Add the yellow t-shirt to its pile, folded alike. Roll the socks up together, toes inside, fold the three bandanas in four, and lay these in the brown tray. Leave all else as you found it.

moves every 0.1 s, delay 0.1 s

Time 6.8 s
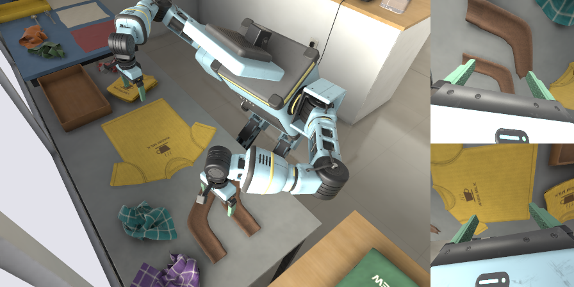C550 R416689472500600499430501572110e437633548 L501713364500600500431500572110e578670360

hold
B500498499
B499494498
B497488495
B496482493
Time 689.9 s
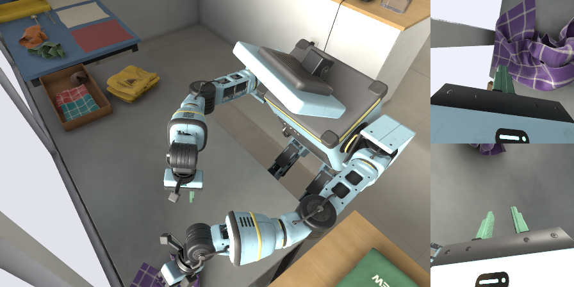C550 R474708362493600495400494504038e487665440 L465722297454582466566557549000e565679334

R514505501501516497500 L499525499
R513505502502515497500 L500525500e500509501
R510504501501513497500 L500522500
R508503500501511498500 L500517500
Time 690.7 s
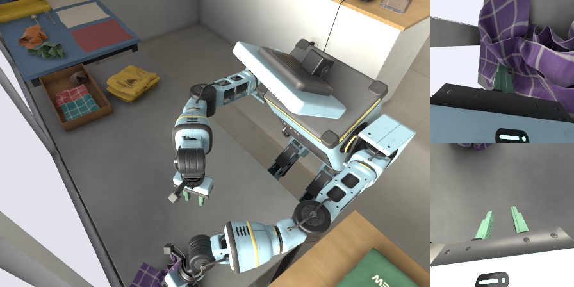C550 R482711362500600500407500536038e487667438 L465737296453581465565558549000e565687335

hold
hold
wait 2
L500501499
hold
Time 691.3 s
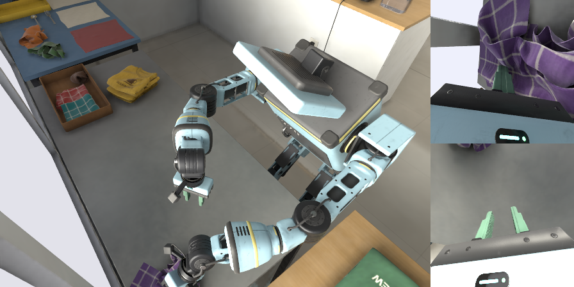C550 R482710362500600500407500537038e488667438 L465737296453581465565558548000e565687335

L499501500
L499501500
hold
L500501500
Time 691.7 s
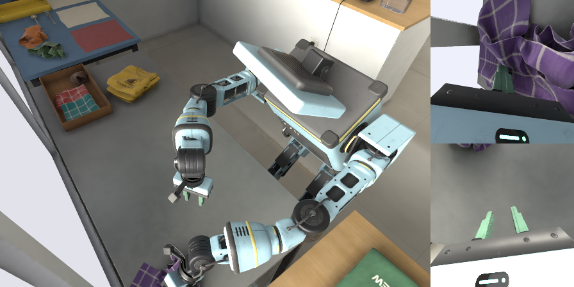C550 R482710362500600500407500537038e488667438 L465738296453581465565558549000e565687335

L499501500
hold
L499501500
hold
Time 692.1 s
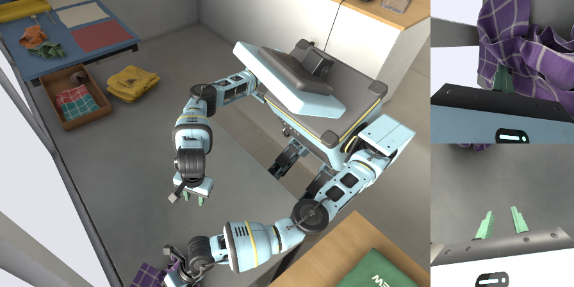C550 R482710362500600500407500537038e488667438 L464738296453581465565558549000e564687336

L500501500
L500501500
hold
hold
hold
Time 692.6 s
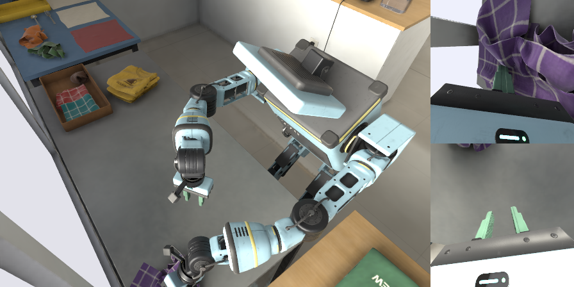C550 R482710362500600500407500537038e488667438 L464738296453581465565558549000e564688336

hold
L499500500
L499501500
hold
L500501499
hold
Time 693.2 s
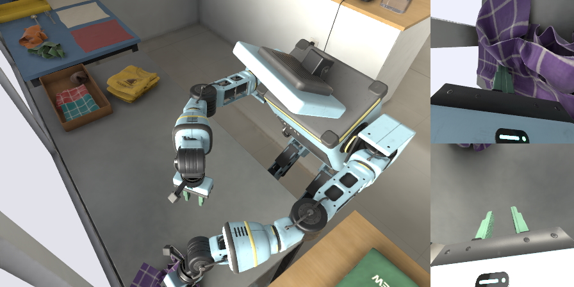C550 R482710362500600500407500537038e488667438 L464739296453581465565558548000e564688336

L503501502
L508502506
L512503508
L513505508500500500500
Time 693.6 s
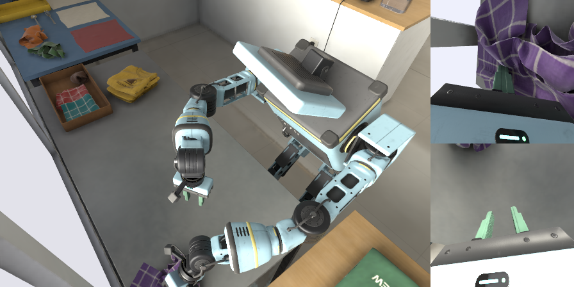C550 R481710362500600500407500537038e488667438 L465739297453581465565559548000e566688334

L513507508
L514509509
L514511510
L515512510
